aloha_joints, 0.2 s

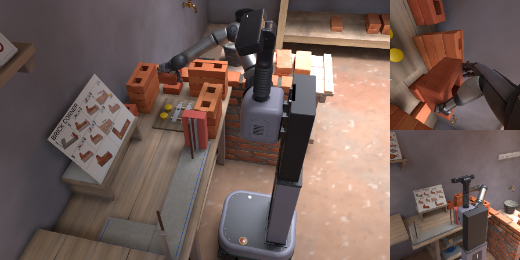R joints 140 50 23 101 -120 -54 46, 559 -365 244, -1 -57 -82, 100 -1 0, 81, tips 14 -10 102, 18 101 96, 5 99 100, -11 96 99. Torso joints 754. Base. Camera 10 1028 1344, 21 -66 -72, -97 -23 -7
[2.450, 0.880, 0.408, 1.766, -2.086, -0.944, 0.799, 1.00, 0.014, -0.010, 0.102, 0.018, 0.101, 0.096, 0.005, 0.099, 0.100, -0.011, 0.096, 0.099, 0.754, 0.000, 0.000, 0.000]

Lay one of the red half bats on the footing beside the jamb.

[2.550, 0.821, 0.482, 1.893, -1.990, -1.100, 0.829, 1.00, 0.011, 0.015, 0.105, 0.018, 0.090, 0.101, 0.003, 0.086, 0.102, -0.010, 0.097, 0.099, 0.755, 0.000, 0.000, 0.000]
